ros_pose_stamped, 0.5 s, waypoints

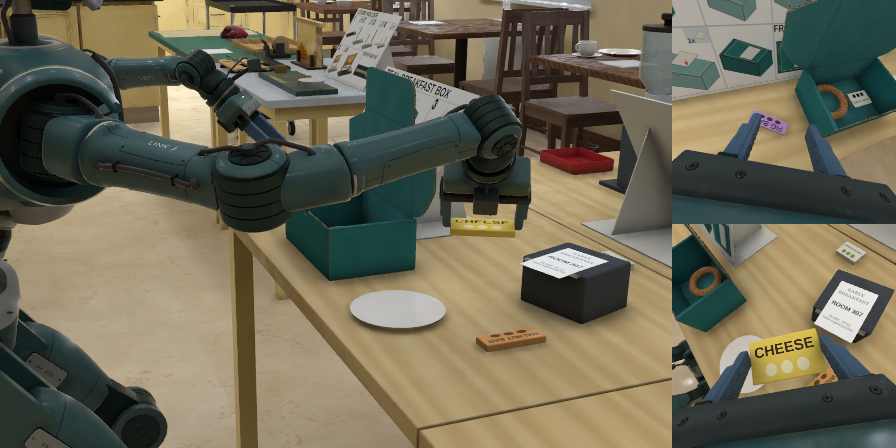R 603 -363 163, 31 57 -76, 88 -48 0, 89. L 479 224 157, 65 -36 -67, -48 -88 0, 58. Base. Camera -21 -1419 543, 34 89 -31, 93 -36 0
right_pose: {position: {x: 0.6032, y: -0.3631, z: 0.1632}, orientation: {x: -0.808, y: -0.478, z: -0.296, w: 0.175}}
right_gripper: {position: 0.0891}
left_pose: {position: {x: 0.4791, y: 0.2235, z: 0.1566}, orientation: {x: 0.886, y: -0.229, z: 0.391, w: 0.101}}
left_gripper: {position: 0.0580}
base: {forward: 0.0000, left: 0.0000, turn_left: 0.000}

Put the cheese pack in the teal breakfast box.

right_pose: {position: {x: 0.5345, y: -0.2140, z: 0.1638}, orientation: {x: -0.756, y: -0.557, z: -0.278, w: 0.202}}
right_gripper: {position: 0.0850}
left_pose: {position: {x: 0.5092, y: 0.2223, z: 0.0961}, orientation: {x: 0.918, y: -0.020, z: 0.396, w: 0.015}}
left_gripper: {position: 0.0720}
base: {forward: -0.0002, left: 0.0002, turn_left: 0.000}
